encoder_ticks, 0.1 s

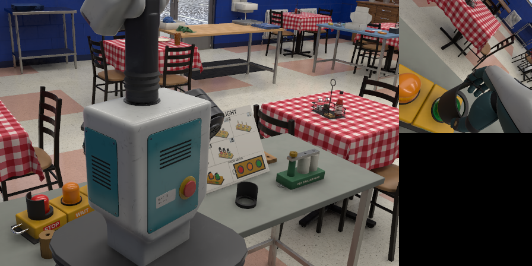R joints 32 12 85 10 -80 0, 594 -321 177, 0 -2 -100, 100 -4 0, 64, tips 15 5 125, 21 89 125, 4 79 125, -12 77 122, -28 79 109. Torso joints 450. Base. Camera -606 530 854, 60 -71 -37, -75 -66 4
2410,2187,3012,2164,1142,2051,64,15,5,125,21,89,125,4,79,125,-12,77,122,-28,79,109,450,0,0,2048

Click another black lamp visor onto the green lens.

2396,2172,2984,2138,1183,2042,49,16,18,125,21,77,125,4,79,125,-12,77,122,-28,79,109,450,0,0,2048
